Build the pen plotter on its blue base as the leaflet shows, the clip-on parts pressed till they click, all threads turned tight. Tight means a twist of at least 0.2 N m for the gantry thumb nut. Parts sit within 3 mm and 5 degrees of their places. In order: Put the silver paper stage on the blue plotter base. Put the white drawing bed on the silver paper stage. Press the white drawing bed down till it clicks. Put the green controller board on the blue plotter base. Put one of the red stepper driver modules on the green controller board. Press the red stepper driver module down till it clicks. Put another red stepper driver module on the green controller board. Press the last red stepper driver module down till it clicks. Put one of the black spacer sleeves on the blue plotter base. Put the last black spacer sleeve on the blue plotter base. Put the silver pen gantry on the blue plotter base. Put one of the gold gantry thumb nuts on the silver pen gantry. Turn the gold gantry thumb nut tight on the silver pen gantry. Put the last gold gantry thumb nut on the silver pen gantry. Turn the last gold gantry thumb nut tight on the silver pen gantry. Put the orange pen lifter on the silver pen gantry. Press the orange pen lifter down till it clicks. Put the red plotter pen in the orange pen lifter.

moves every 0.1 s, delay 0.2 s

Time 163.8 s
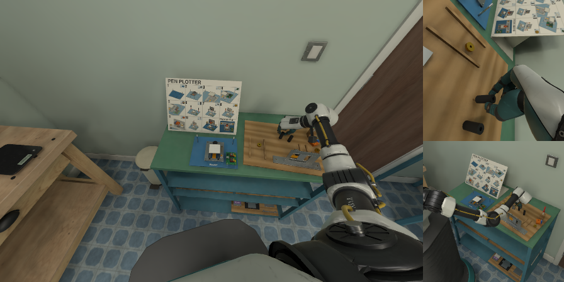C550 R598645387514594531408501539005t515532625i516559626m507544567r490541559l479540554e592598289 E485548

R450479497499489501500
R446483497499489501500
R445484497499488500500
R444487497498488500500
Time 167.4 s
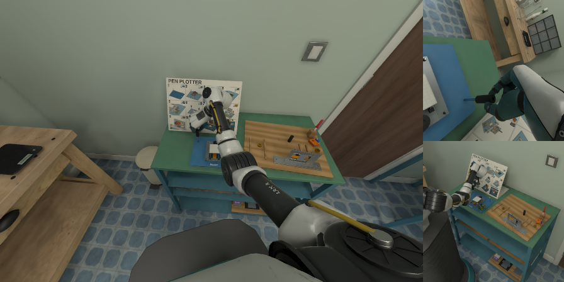C550 R482640384484594530411499455005t516532625i516559626m507545565r490542558l479541553e520603306 E485548

R500517499
R500515498
R499512499
R499510498
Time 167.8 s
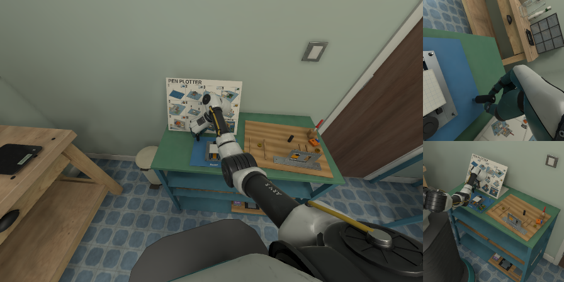C550 R482648384484594530411499455005t516532625i516559626m507545565r490542558l479541553e521604306 E485548

hold
R500501498
hold
hold
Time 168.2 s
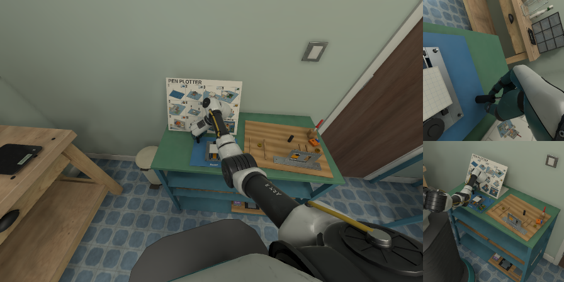C550 R481652384484594530411499455005t515532625i516559626m507545565r490542558l479541552e521604306 E485548

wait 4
R500499499
hold
hold
Rt501504499i500496499
Rt500499500i500499500
Rt500498500i500502500
Rt500496500i500504500
Rt500490500i499512499m500500502r500500502l500499502
R499498499t500492500i499512499m500501503r500498503
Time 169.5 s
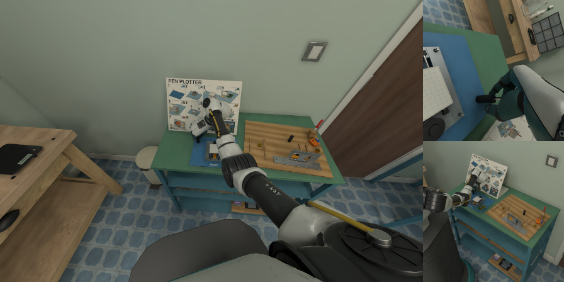C550 R482652384484594530411499455008t515530625i516561626m507545565r490542558l479541552e521604306 E485548

Rt500496500i499507499m499499506r500497504l501498503
Rm499499506r500498504l501498503
Ri500499500r500499503l501498503
Rm500500503r500500502l500500502
